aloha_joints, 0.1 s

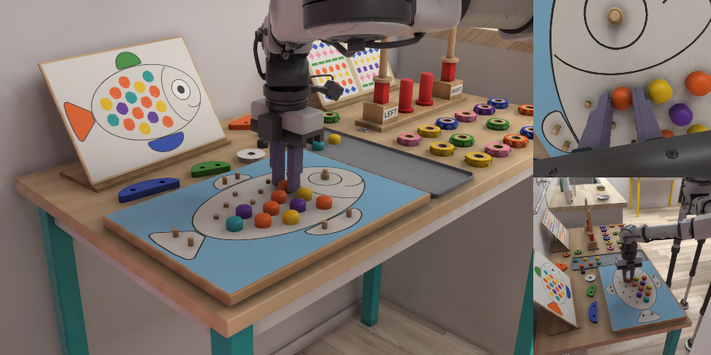R joints -62 99 105 124 90 73 49, 637 13 805, 0 0 -100, -94 34 0, 23. Torso joints 605. Base. Camera 254 837 1200, 41 -82 -40, -89 -45 -1
[-1.074, 1.735, 1.827, 2.164, 1.579, 1.266, 0.848, 0.21, 0.605, 0.000, 0.000, 0.000]

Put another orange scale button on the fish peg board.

[-1.066, 1.724, 1.843, 2.157, 1.594, 1.258, 0.846, 0.00, 0.605, 0.000, 0.000, 0.000]
